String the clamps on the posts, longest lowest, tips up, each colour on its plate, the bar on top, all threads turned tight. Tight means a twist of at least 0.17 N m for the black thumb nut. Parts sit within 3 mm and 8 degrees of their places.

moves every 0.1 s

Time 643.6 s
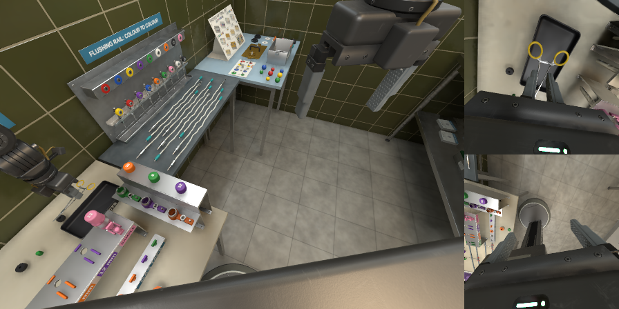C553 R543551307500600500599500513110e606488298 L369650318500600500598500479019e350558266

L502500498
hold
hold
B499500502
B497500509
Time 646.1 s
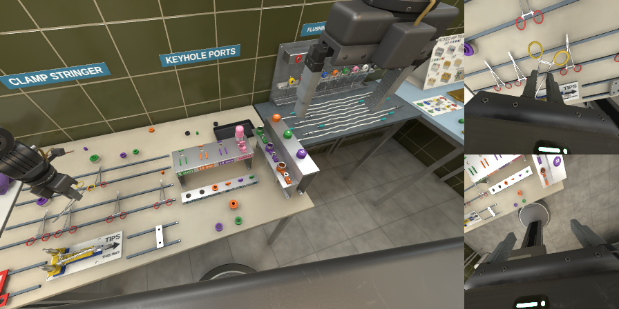C553 R543551307500600500599500513110e605488298 L369650318500600500598500479019e349558266

R502500500 B495499517
L502500502
hold
hold
hold
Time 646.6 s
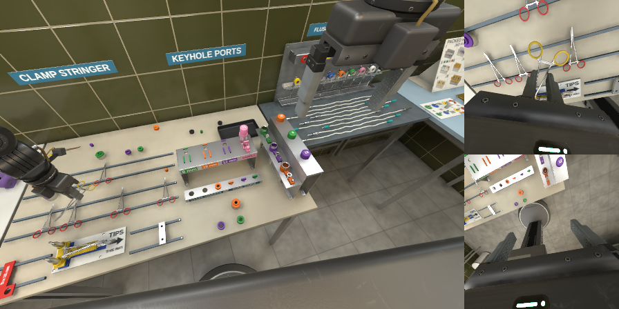C553 R543551307500600500599500513110e605488298 L369650318500600500598500479019e349558265

hold
L500500499500499500500 B500500500
L500500497500496500500
L501500495500491500500
L502500489500482500500
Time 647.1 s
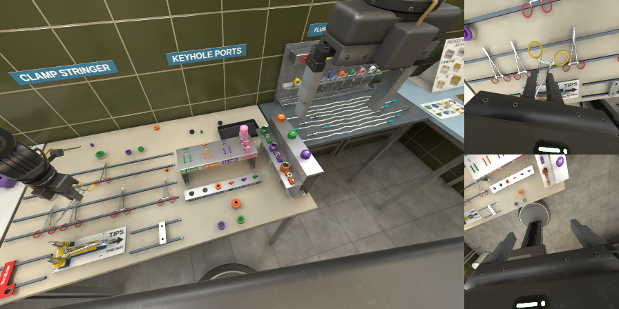C553 R543551307500600500599500513110e606488298 L370650317500600500599500485019e349558265

L502501484500474500500
L502502479500467500500
L503502476500462500500
L503502475500459500500
L504502475500459500500
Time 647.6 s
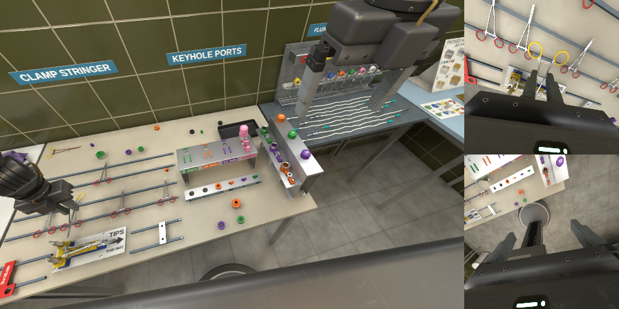C553 R543551307500600500599500513110e606488298 L371651305500600500587500549019e346560256

L504501476500459500500
L503501475500459499500
L503502475500459499500e496499482
L503502475500458500500e496497482
L503502476500459500500
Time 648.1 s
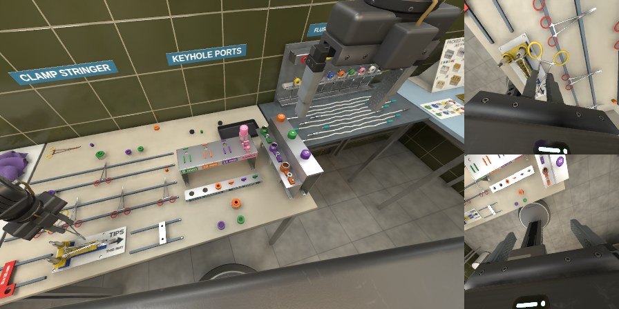C553 R543551307500600500599500513110e606488298 L372652294500600500539500592019e343560246

L503502477499460500500
L503501478499464500500
L503501481500468500500
L502501484500474500500
L502501488500479500500
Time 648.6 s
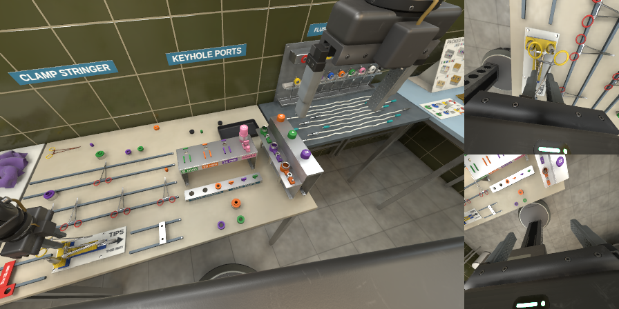C553 R543550307500600500599500513110e606488298 L374653283500600500476500597019e342561238

L501500492500486500500
L501500495500491500500
hold
hold
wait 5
L500504500500502500500
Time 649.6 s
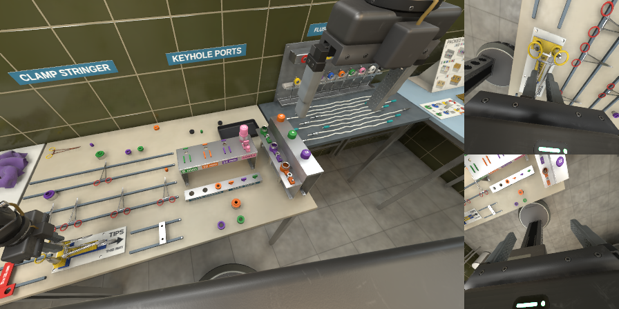C553 R543550307500600500599500513110e606488298 L374653281500600500465500594019e342561236

L501508500500503500500
L501516500500503500500
L501523501
L500526500
L500525500
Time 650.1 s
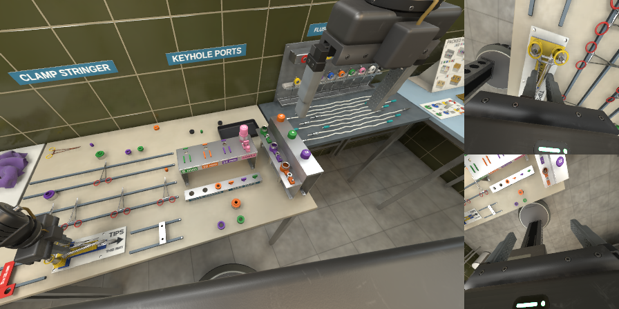C553 R543550307500600500599500513110e606488298 L374662281500600500468500595019e342563239

L500518500
L500511500
L500505499
L500501500500500500512
hold
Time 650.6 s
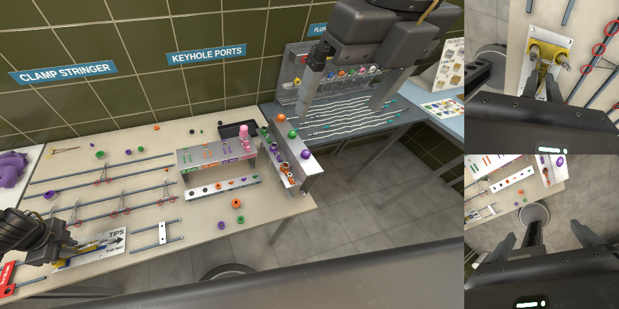C553 R543550307500600500599500513110e606488298 L374668281500600500468500595019e343566240

L500500500
hold
hold
hold
L501492500500500500503
L500484500500500500510
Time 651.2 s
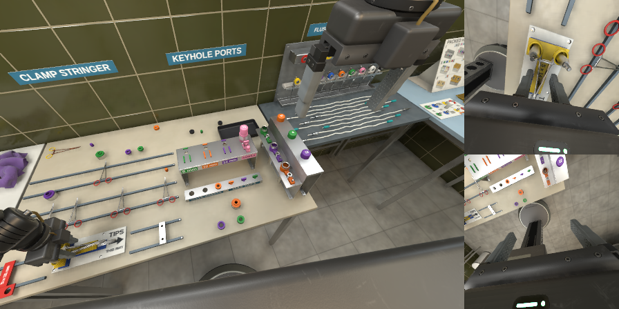C553 R543550307500600500599500513110e606488298 L374667281500600500468500595034e343565240

L497470499500497500500
L493462497500493500505
L485467494500486500500
L476479490500478500503
L467492487500471500500
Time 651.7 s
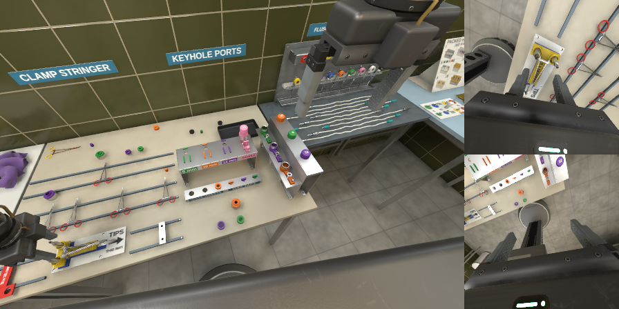C553 R543550307500600500599500513110e605488298 L370653280500600500455500589049e341560230

L463501485500467500503
L462505485500466500500
L462504485500465500503
L463504485500465500500
L463504485500466500503
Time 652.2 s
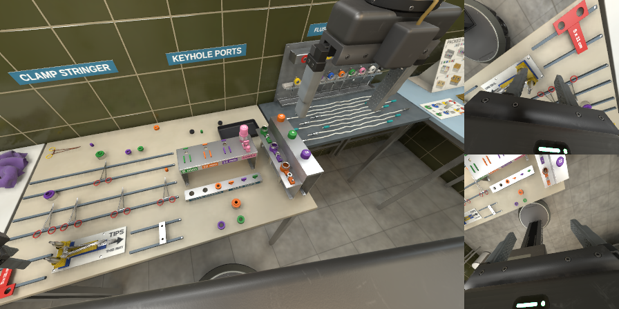C553 R543550307500600500599500513110e606488298 L351653272500600500413500549055e342558218

L462504485500466500500
L463504486500467501500
Re501500500 L467504487500470501500e501502491
L471503489500473500504
L477502492500479500500
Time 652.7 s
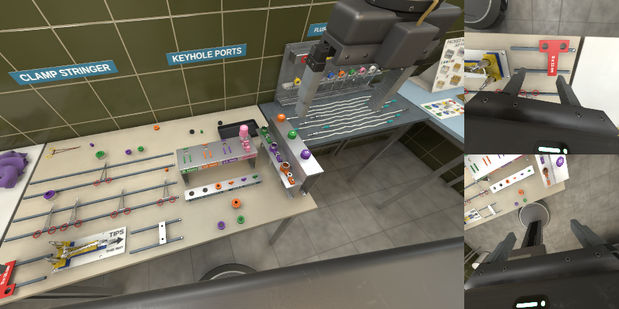C553 R543550307500600500599500513110e606488298 L332655265500600500400500493062e343557212

L482502492500484501500
L488501495500489501500
L493501497500493500500
L497500499500497500500
hold
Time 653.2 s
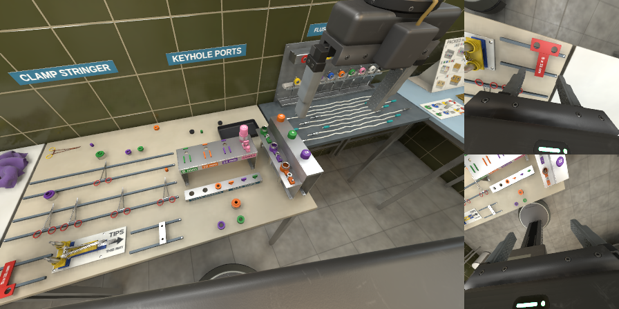C553 R543551307500600500599500513110e606488298 L325656262500600500405500470062e343557212

hold
L500500500500500500500
hold
L501503500500500500494
L501509500
L501520500500500500484
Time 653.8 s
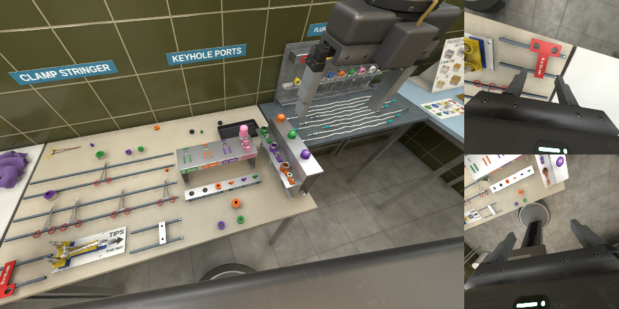C553 R543551307500600500599500513110e606488298 L325658262500600500405500470056e343558213

L500531501500501500500
L500536501
L500534501
L500526500
L500516499
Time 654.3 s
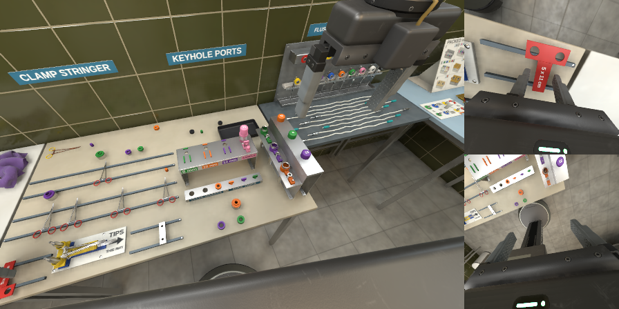C553 R543551307500600500599500513110e606488298 L325675263500600500404500471046e342561222

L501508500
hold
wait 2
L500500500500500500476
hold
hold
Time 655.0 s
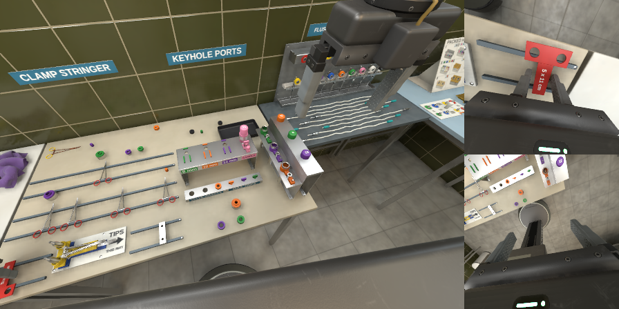C553 R543551307500600500599500513110e606488298 L325676263500600500404500471032e342562223

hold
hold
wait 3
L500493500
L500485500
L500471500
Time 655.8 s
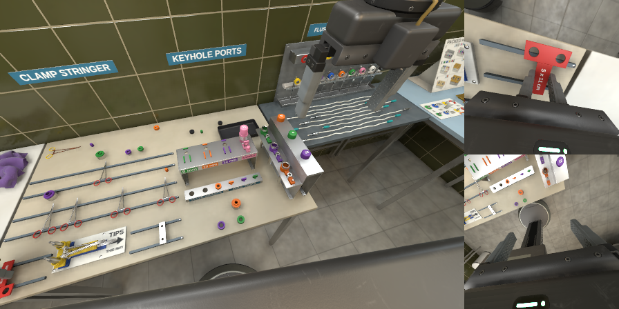C553 R543551307500600500599500513110e606488298 L325674263500600500404500471027e342561221

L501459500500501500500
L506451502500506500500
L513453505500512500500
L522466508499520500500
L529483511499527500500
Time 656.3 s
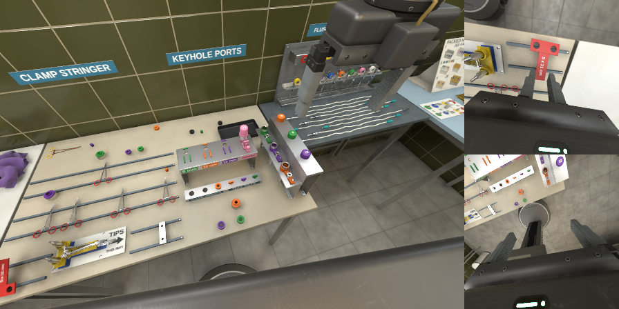C553 R543551307500600500599500513110e605488298 L330652265499600500401500486022e343556212

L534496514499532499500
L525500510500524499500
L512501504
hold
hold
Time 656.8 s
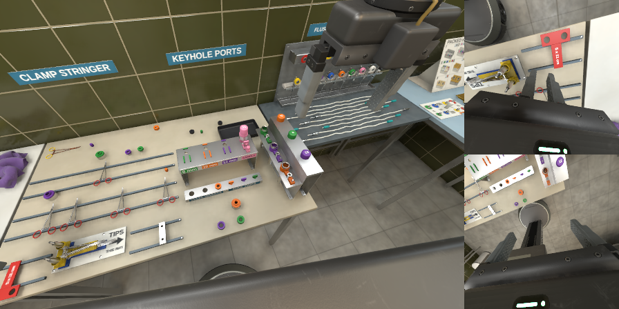C553 R543551307500600500599500513110e606488298 L340651268500600500402500518022e343556213

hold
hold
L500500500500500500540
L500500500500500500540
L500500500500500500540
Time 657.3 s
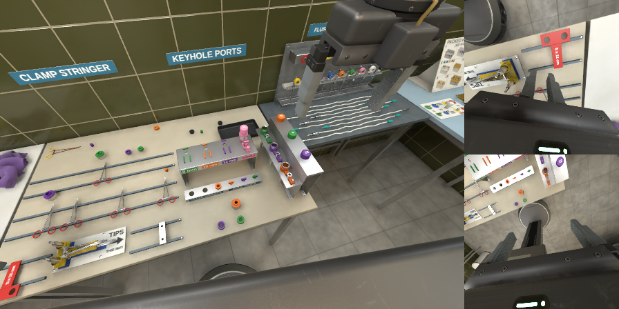C553 R543551307500600500599500513110e606488298 L340651268500600500402500518022e343556213

L500500500500500500540
L500500500500500500540
L500499500500500500540
L501499500500500500529
hold
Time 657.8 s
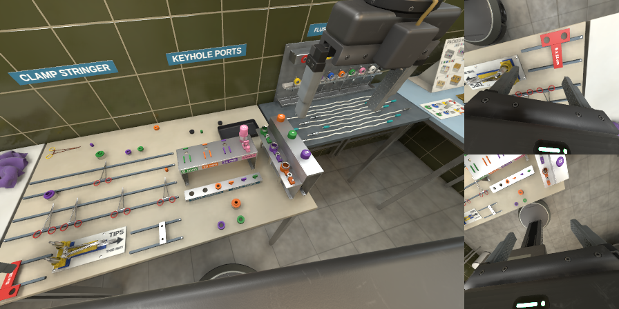C553 R543551307500600500599500513110e606488298 L340651268500600500402500518088e343556213

L500500500
hold
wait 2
L498503499500497500495
L495507497500494500478
L490513494500488500500
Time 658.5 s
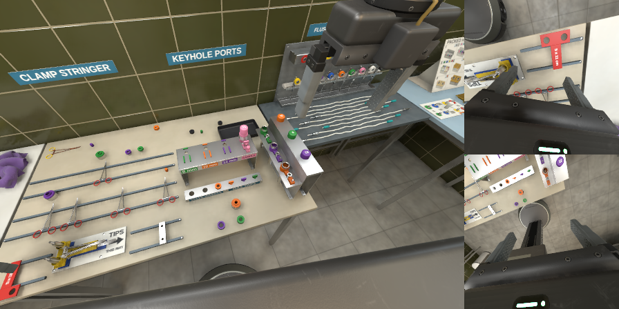C553 R543551307500600500599500513110e606488298 L339653268500600500401500514086e343557213

L485518492500483500470
L482522491500480500500
L482524490500479500487
L485526492500482501500
L489529494500486501500
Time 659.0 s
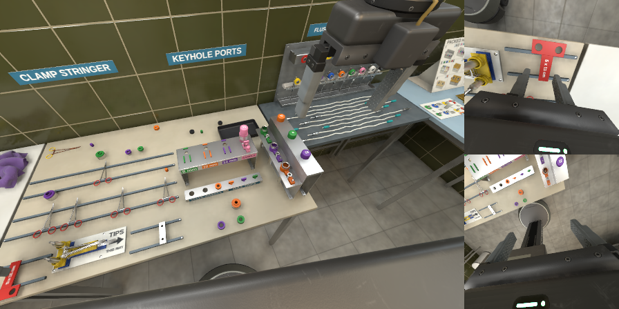C553 R543550307500600500599500513110e606488298 L331664263500600500402500481046e342558216

L494529497
L498526499500498500500
L500518500
L500511500
L501505500
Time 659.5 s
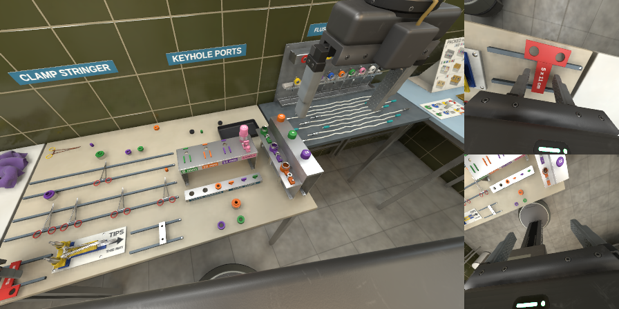C553 R543551307500600500599500513110e606488298 L329676263500600500403500475046e342561222

L501502499500500500476
L500500500
hold
hold
hold
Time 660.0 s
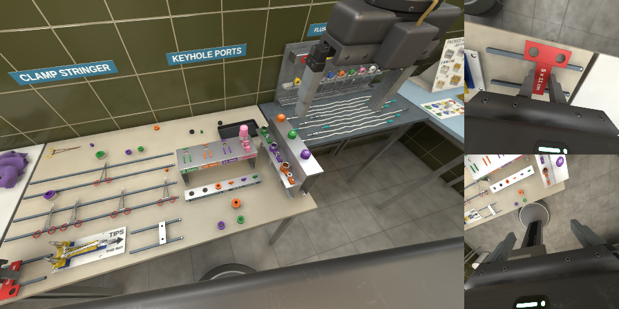C553 R543551307500600500599500513110e606488298 L329676263500600500403500475027e342562222

hold
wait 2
L500492500
L500482500
L500466499
L502453500500501500500
